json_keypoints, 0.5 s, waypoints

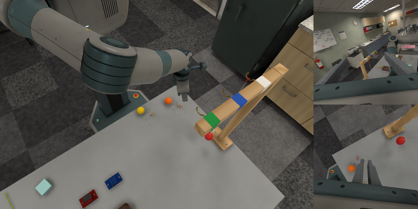R 479 164 975, 12 16 -98, 77 -64 -1, 13. L 423 439 1534, 62 -79 -7, -79 -60 -13, 128. Camera 763 -239 1729, -39 31 -87, 62 78 0
{"right": {"points": [464.2, 144.4, 1092.6, 465.9, 174.0, 975.1, 491.3, 153.2, 974.8]}, "left": {"points": [349.4, 533.5, 1542.7, 365.0, 394.5, 1524.8, 481.4, 484.0, 1543.7]}}

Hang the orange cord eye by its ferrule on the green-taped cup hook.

{"right": {"points": [437.7, 184.9, 958.7, 417.9, 178.3, 839.4, 448.7, 167.0, 839.4]}, "left": {"points": [349.0, 533.8, 1542.7, 364.7, 394.8, 1524.8, 481.0, 484.3, 1543.9]}}
